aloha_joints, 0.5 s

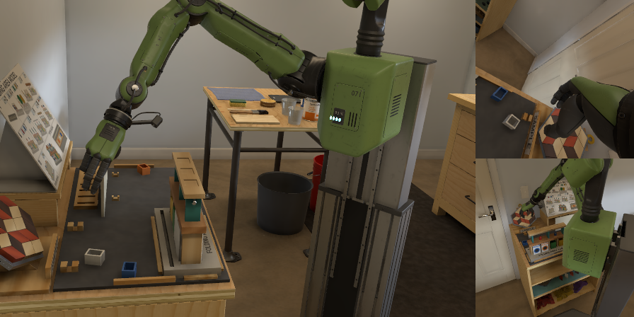R joints -44 138 97 0 101, 584 -384 220, 18 -30 -94, 85 53 -1, 46, tips 15 16 125, 24 77 125, 6 77 125, -10 40 67. Torso joints 768. Base. Camera 1300 496 701, -77 -53 -34, -59 80 8
[-0.772, 2.411, 1.695, -0.008, 1.768, 0.48, 0.015, 0.016, 0.125, 0.024, 0.077, 0.125, 0.006, 0.077, 0.125, -0.010, 0.040, 0.067, 0.768, 0.000, 0.000, 0.000]

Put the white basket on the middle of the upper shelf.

[-0.761, 2.405, 1.695, 0.001, 1.764, 0.48, 0.015, 0.016, 0.125, 0.024, 0.077, 0.125, 0.006, 0.078, 0.125, -0.010, 0.040, 0.067, 0.710, 0.000, 0.000, 0.000]
